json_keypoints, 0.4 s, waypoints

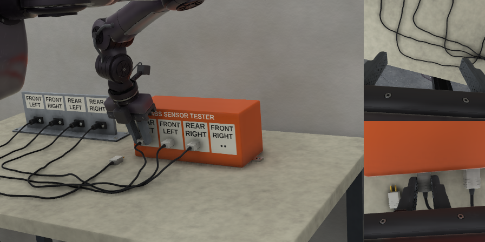R 579 -110 59, 34 -7 -94, -21 -98 0, 20. L 514 223 304, 0 0 -100, 0 -100 0, 110. Camera -714 -680 496, 91 32 -27, 31 -95 -10
{"right": {"points": [538.1, -101.3, 171.9, 583.0, -90.7, 59.3, 574.6, -129.8, 59.4]}, "left": {"points": [514.4, 222.8, 424.1, 514.2, 157.7, 304.1, 514.2, 287.7, 304.0]}}

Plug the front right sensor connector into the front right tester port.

{"right": {"points": [536.1, -100.9, 172.5, 582.3, -82.5, 59.8, 570.6, -137.1, 59.9]}, "left": {"points": [513.8, 223.0, 424.3, 513.4, 157.9, 304.3, 513.4, 287.9, 304.3]}}
